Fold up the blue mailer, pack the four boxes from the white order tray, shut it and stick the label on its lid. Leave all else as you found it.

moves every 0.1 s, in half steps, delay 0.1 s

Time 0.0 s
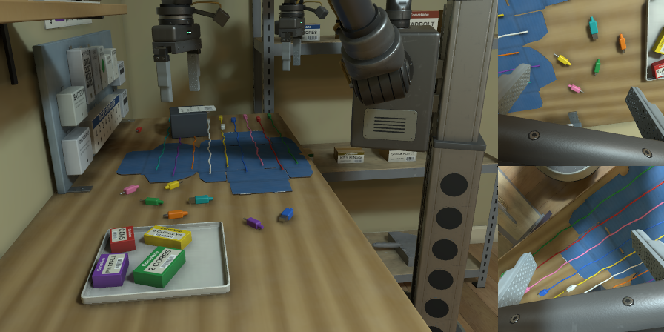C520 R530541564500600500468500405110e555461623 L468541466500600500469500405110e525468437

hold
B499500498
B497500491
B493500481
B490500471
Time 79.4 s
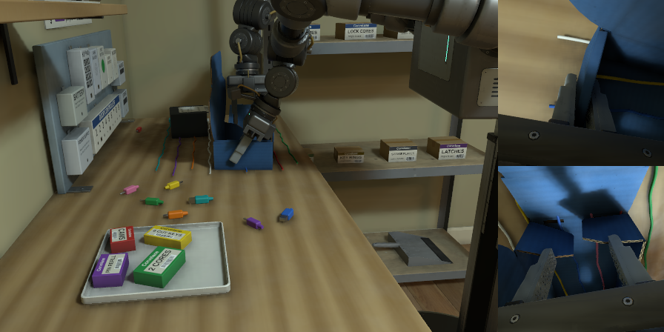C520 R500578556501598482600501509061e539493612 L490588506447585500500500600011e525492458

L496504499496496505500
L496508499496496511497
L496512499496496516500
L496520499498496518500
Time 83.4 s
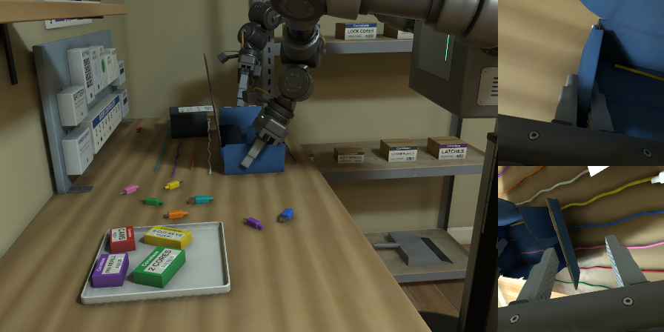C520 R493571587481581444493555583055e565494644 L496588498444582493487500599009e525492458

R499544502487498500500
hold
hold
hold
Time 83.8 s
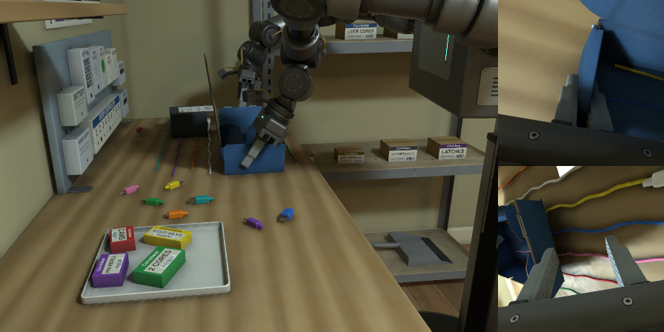C520 R493579588482576438491562578055e565503645 L496588498444582493487500599009e525492458

hold
hold
R498500499
R496500499
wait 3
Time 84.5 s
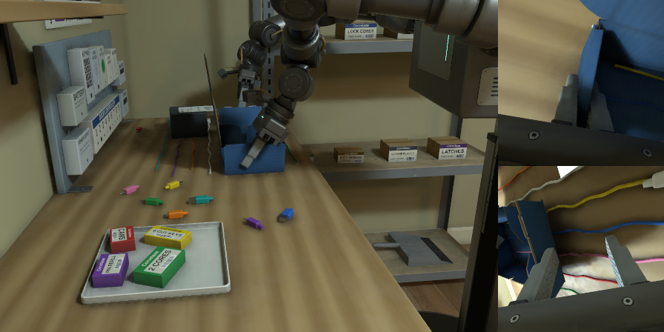C520 R493579588482576438491562578055e565502645 L496588498444582493487500599009e525492458

L503506499499502504512
L503498499
L500496500
hold
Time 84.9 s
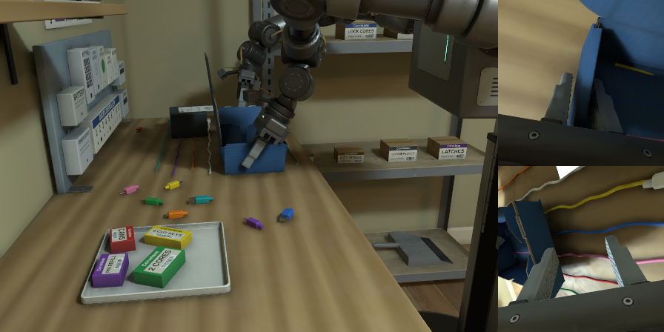C520 R493579587482576438491562578055e565503645 L497587498444582493488500599021e525491458

L500500500499500504500
hold
L500502500
hold
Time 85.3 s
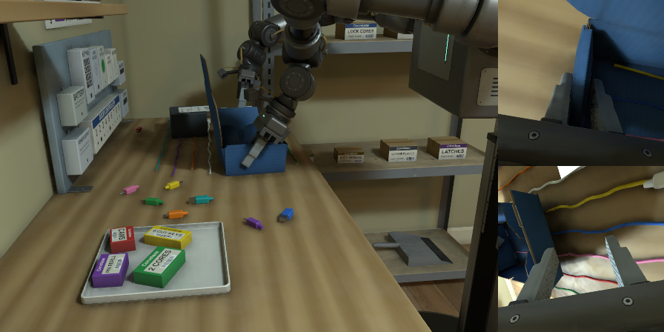C520 R493579587482576438491562578055e565502645 L497587498443582493488500599021e525491459

hold
L498504499500500500490
L496506501500500500490
L496506501500500500490
L496504501499500502492
L498504499499500502494
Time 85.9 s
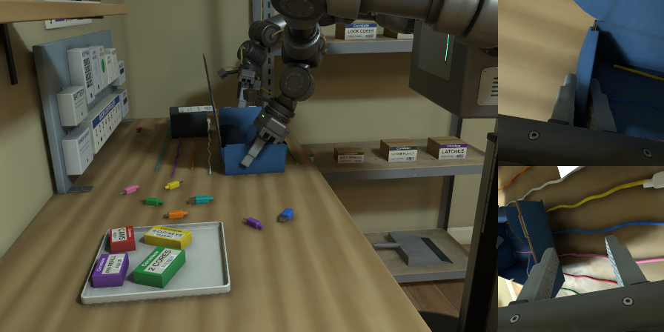C520 R493579587482576438491562578055e565502645 L496587498443582493488500599013e525491458

L498504499499500502494
L498504499500500500495
L498506499499500502500
L498512499499500504500
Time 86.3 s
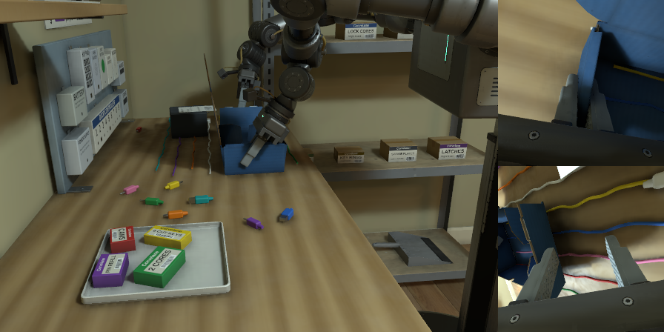C520 R493579587482576438491562578055e565502645 L496587498443582493488500599009e525491458

L500520500498500506500
L500528500499500508500
L500536500498500512500
L500542500497500514500
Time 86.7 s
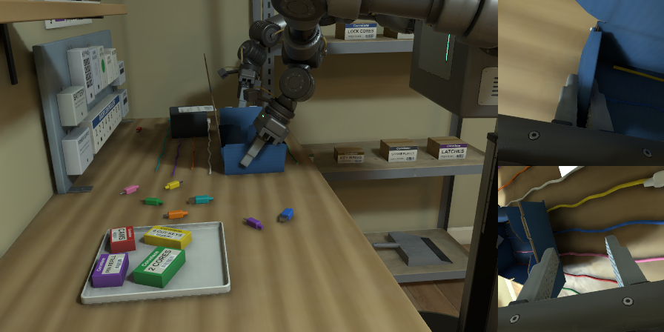C520 R493579587482576438491562578055e565502645 L496587498442581493488500599009e525492458

L500546500497500514500
L500546500
L496504501500500500500
hold
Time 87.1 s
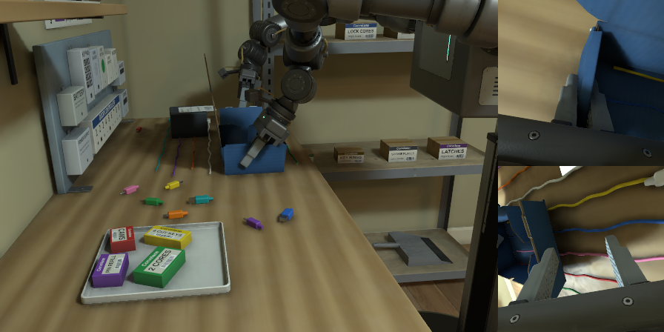C520 R493579587482576438491562578055e565502645 L496587498440580493488500599009e525493459

hold
hold
hold
R500502500 L498504499
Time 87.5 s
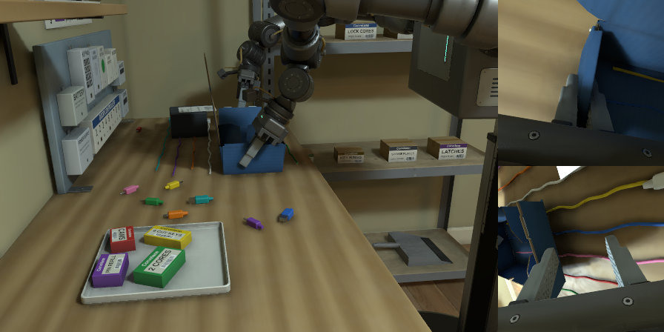C520 R493579587482576438491562578055e565502645 L496587498441581493489500599009e525492458

L497502501
L498500499
L498500499499500502504
L496508499500500494500
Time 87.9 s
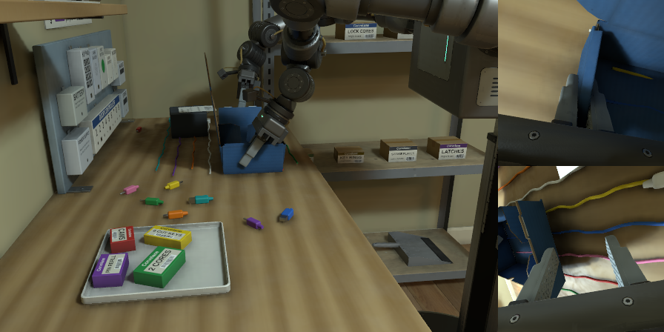C520 R493579587482576438492562578055e565503645 L495587498441581493489500599009e525492458

L496516501501500485500
L496522499503500480500
L496526499503500480500
L494528498501500492500
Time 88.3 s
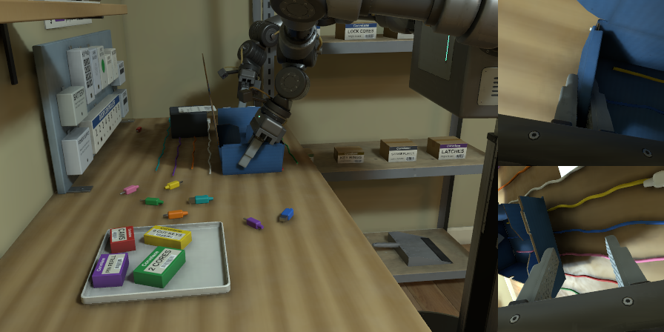C520 R493579587482576438491562578055e565502645 L495588498448585494489500599009e524493454

L492524499499500508500
L491522497498500516500
L490526498497500520500
L491526497497500520500
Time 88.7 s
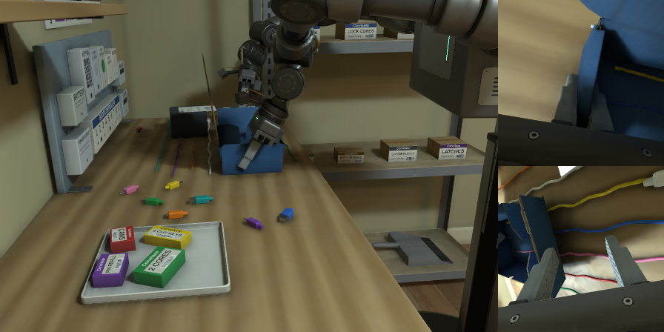C520 R493579587482576438491562578055e565503645 L495589498448585494489500599009e524493455

hold
hold
hold
L491526497498500518508
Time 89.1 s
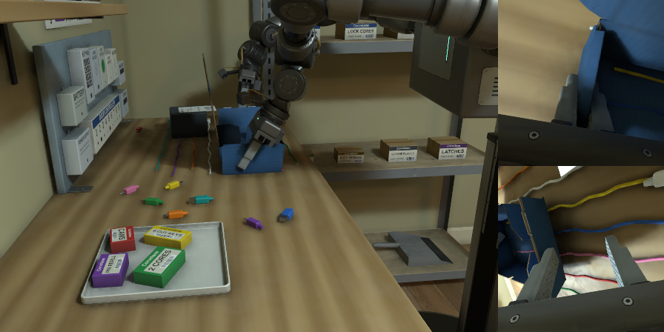C520 R493579587482576438491562578055e565503645 L495589498446584494489500599009e524494455

L491526497496500522500
L489526496496498524500
L489528496496498524500
L489532496
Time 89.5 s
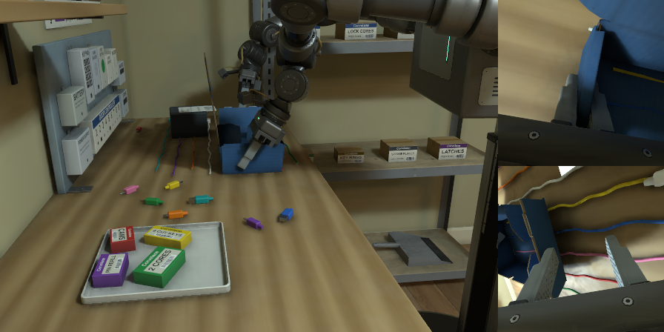C520 R493579587482576438491562578055e565503645 L495589499444583494489500599009e524494456

L487534495496498522500
L488534493496498522500
L488534493496498522508
hold
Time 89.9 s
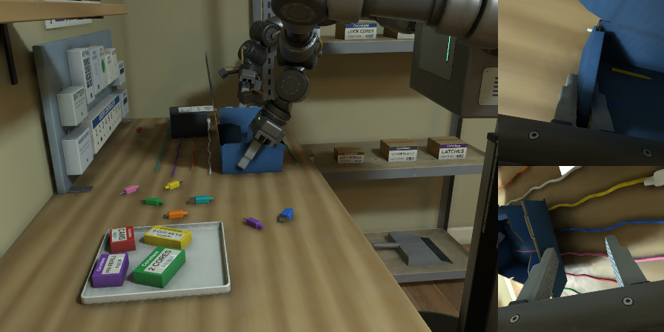C520 R493579587482576438491562578055e565503645 L494589499443582495490500599010e524494456

hold
hold
hold
hold
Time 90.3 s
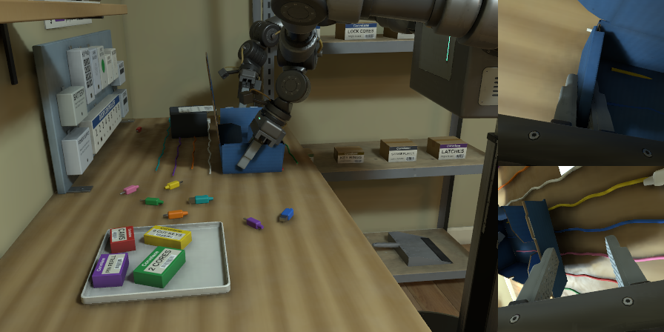C520 R493579587482576438491562578055e565503645 L494589499443582495490500600010e524494456

hold
hold
hold
hold
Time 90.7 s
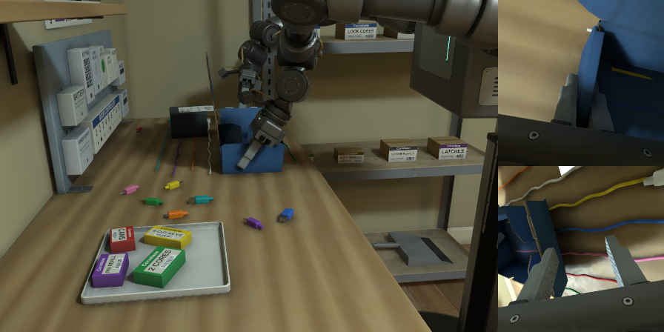C520 R493579587482576438491562578055e565503645 L494589499443582495490500600010e524494456

hold
L488536493496496522500
hold
L486538493
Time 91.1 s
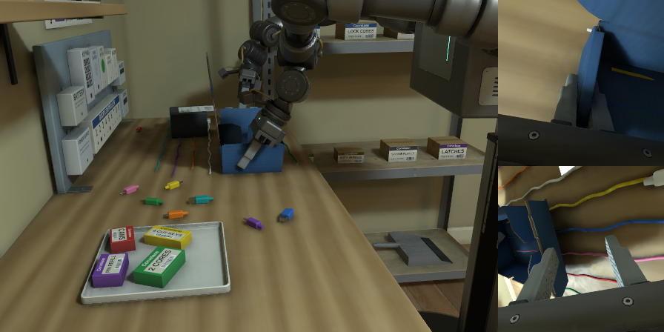C520 R493579587481576438491562578055e565503645 L494589499443582495490500600010e524494456

L486540493496496524500
L484540492
hold
hold
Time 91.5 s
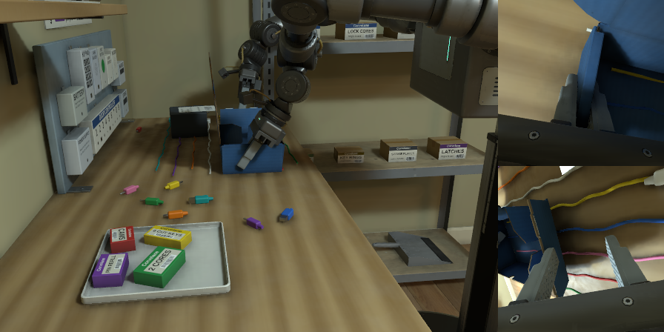C520 R494579587481576438491562578055e565503645 L494589499443582495490499600010e524494456

hold
L484540492495496526508
hold
L484542492
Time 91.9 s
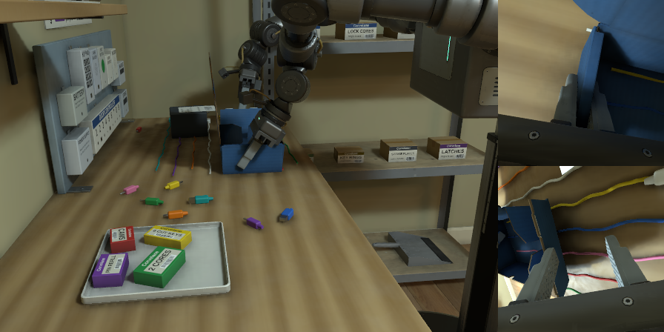C520 R494579587481576438491562578055e565503645 L494589499443582495490499600010e524494456

L484544492
L494504500500500500500
L494504500500500500500
hold
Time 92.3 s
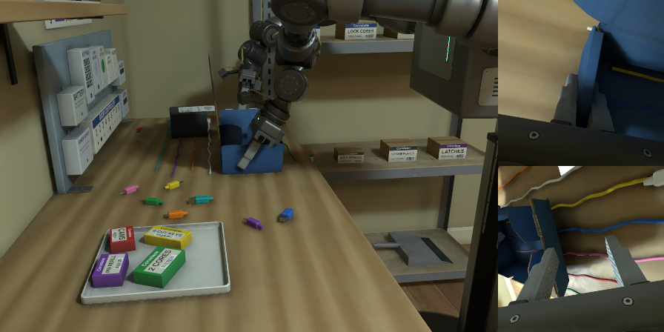C520 R493579587482576438491562578055e565503645 L494588499445584495490499600010e524494455

hold
hold
R502514482500504500500 L499512502501500504504
R503526463499506502503 L497518501500500506500
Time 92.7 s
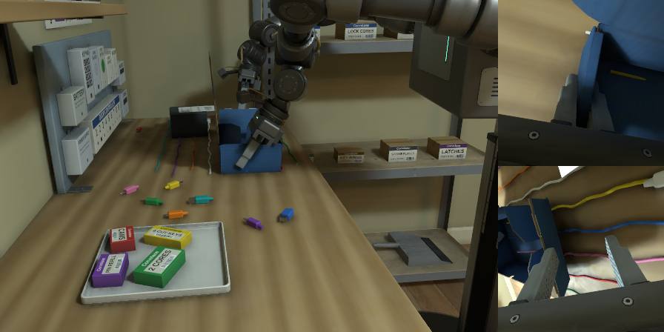C520 R493580587481576438492562578055e565503645 L494588499444583495491500600010e524493455

R505518446497504501500 L496520501499500508500
R506498443496502501505 L496522501500500513500
R504482442 L496524501
R504480442496500499500
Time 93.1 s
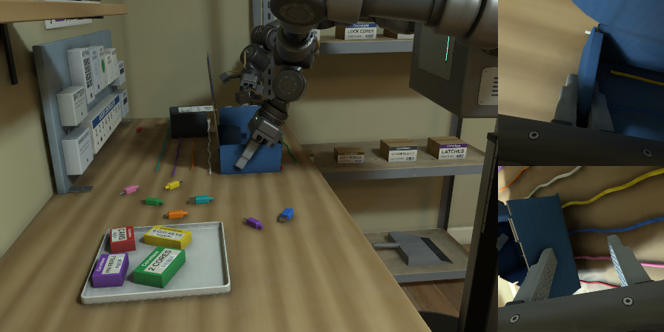C520 R494580576479575437493563577059e563505644 L493589499445583496491499600010e524494455

R501476443
R502476441
R502480441 L496524501496498511500
R502486437
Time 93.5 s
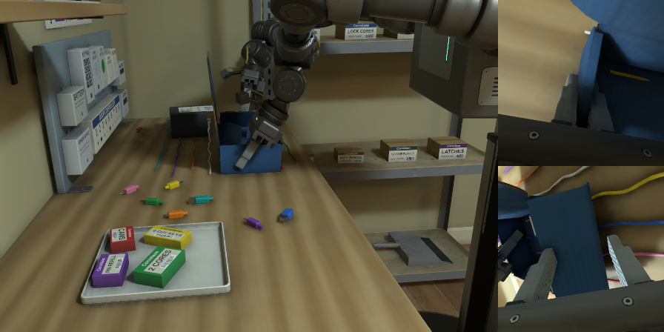C520 R495575565479574436493564577060e560504642 L493589499444583496492499600009e524494455

R502494435e475494476
R503500433e472496471
R504508431e470502470
R502516437500500500497e472508473
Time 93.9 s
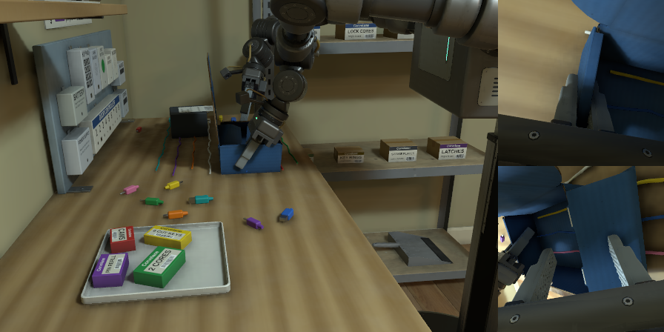C520 R496574555479574437493564577060e557503638 L493589499445583495491500600009e524494455

R498528453514502503500
R493534461528502506496
R487538466537502509500 L496524501
R482538468536502511496
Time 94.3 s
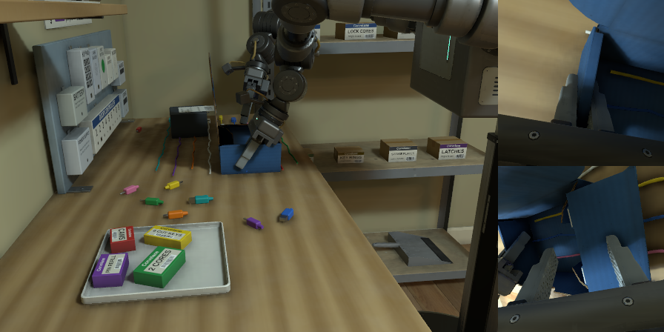C520 R496574549473584453493547588057e549496628 L494589499445583494490500599010e524494455

R481540476536502513500
R476542483536502513496
R473544486535502515500
R472548490534502519493 L493524508
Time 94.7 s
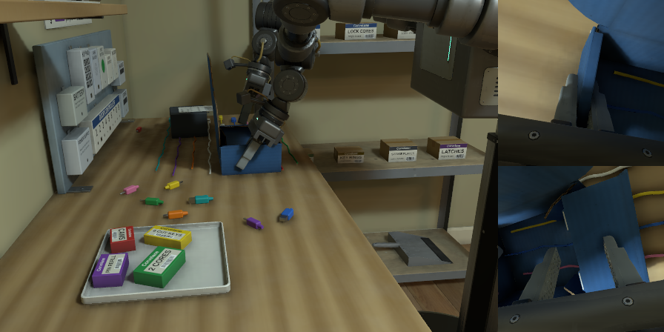C520 R494578547465591479491519598050e540490612 L494589498445583493488500599010e524494455

R470544502530502522500
R470540512525502524493e477510447
R470538523513502522500 L492524505
R471532526504500518493
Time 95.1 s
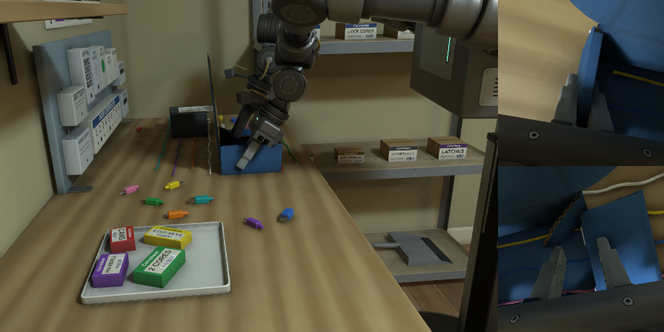C520 R489584548451587496492500600036e535491601 L494589498445583494489500599009e524494456

R480524525498500510500
R488516515499500504493
R494510506
R494508500500500500493 L492522504
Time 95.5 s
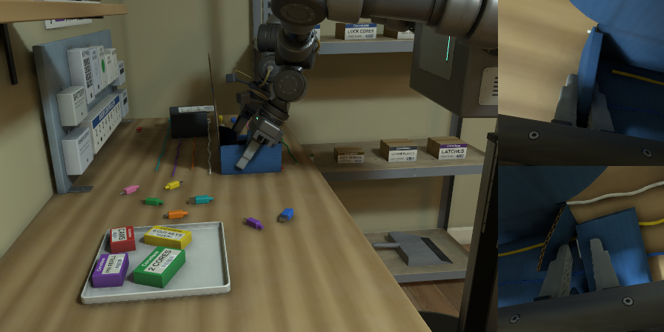C520 R487587551447585496492500600023e536494604 L494589499445583494490500600009e524494456

hold
R496506501498500499494
R496506501
hold
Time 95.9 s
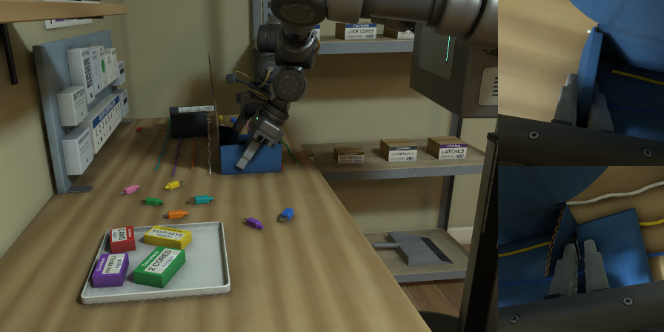C520 R487587551447585496492500600010e536494604 L494589499445583494490500600009e524494456

hold
hold
hold
R496506501501500498503
R496506501500500500503
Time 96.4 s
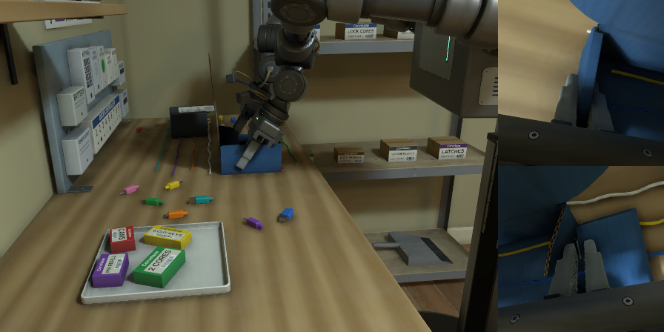C520 R487587551447585496492500600010e536494605 L494589499445583495490500600009e524494456

R496506501500500500503
R496506501500500500503
R496506501501500498495
hold
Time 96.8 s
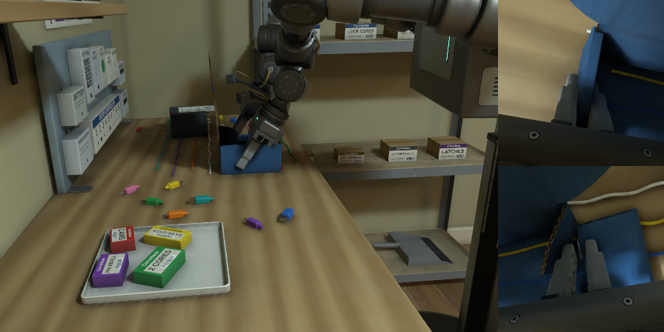C520 R487587551447585496492500600012e536494604 L494589499445583495491500600009e524494455

hold
hold
hold
R494508500498498506500 L493522502
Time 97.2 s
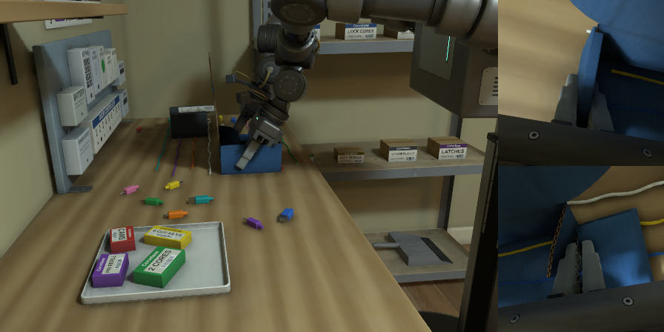C520 R487587551447585496492500600005e536494604 L494589499445583495491500600009e524494455

R496512501498498510500
R496520501498500512500
R497522501498502510500
R497518501
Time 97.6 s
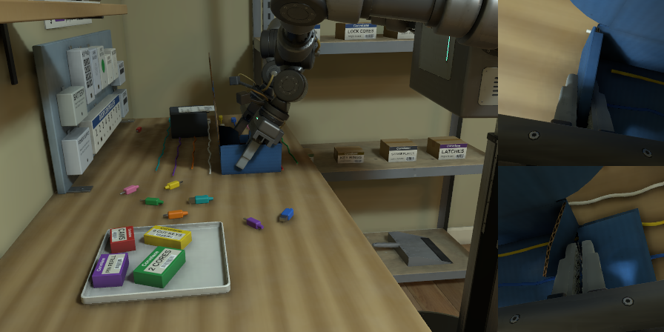C520 R487589551442581495492500600005e536496605 L494589499445583495491500600009e524494455

hold
hold
hold
R506484502501500496500
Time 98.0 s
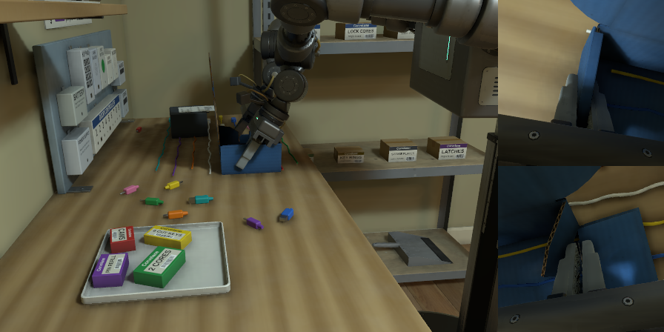C520 R487589551442581495492501600005e536497606 L494589499445583495491500600009e524494455

R514452503500500487504
R518420504500500483500e518424509
R520416509497500480509e524422515
R518418515493498478500
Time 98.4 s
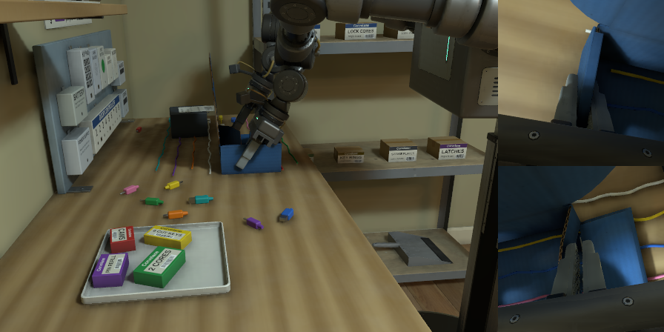C520 R491577551451587494492502600014e538486607 L494589499445583495492500600009e524494455

R516422525490498475512
R514434543482498472500
R510448559477496470513
R506468572469496474500
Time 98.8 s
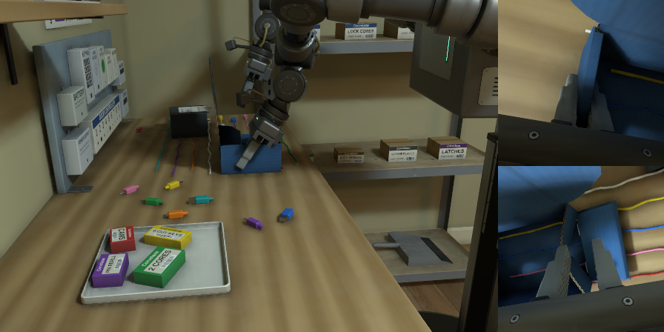C520 R494564557464592486492512599033e545479615 L494589499445583496492500600009e524494455

R501482579465496479511
R496500582463498484500
R492508576465498491500
R492510550476500496500
